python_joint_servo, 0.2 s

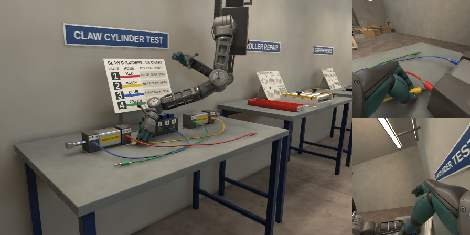R joints -1 15 -34 126 80 -49 -12, 300 118 395, -34 85 -41, 60 53 60, 96, tips 15 -12 123, 21 106 124, 4 106 125, -13 107 122. L joints -6 26 11 72 158 64 -44, 392 662 15, 45 29 -84, 55 -84 0, 5, tips 16 -32 125, 16 -59 127, 6 -44 74, -10 -40 66. Torso joints 538. Base. Camera -112 1824 413, 25 -94 -21, -97 -26 1
right.servo_j([-0.009, 0.254, -0.596, 2.197, 1.397, -0.851, -0.212])
right.gripper.move(0.096)
right.move_thumb(0.015, -0.012, 0.123)
right.move_index(0.021, 0.106, 0.124)
right.move_middle(0.004, 0.106, 0.125)
right.move_ring(-0.013, 0.107, 0.122)
left.servo_j([-0.098, 0.457, 0.184, 1.254, 2.751, 1.110, -0.764])
left.gripper.move(0.005)
left.move_thumb(0.016, -0.032, 0.125)
left.move_index(0.016, -0.059, 0.127)
left.move_middle(0.006, -0.044, 0.074)
left.move_ring(-0.010, -0.040, 0.066)
torso.move(0.538)
base.move(0.000, 0.000, 0.000)

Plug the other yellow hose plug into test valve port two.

right.servo_j([-0.010, 0.255, -0.596, 2.198, 1.396, -0.851, -0.211])
left.servo_j([-0.099, 0.457, 0.183, 1.254, 2.750, 1.111, -0.763])
left.gripper.move(0.000)
left.move_thumb(0.017, -0.054, 0.116)
left.move_index(0.020, -0.036, 0.116)
left.move_middle(0.006, -0.044, 0.072)
left.move_ring(-0.010, -0.040, 0.063)
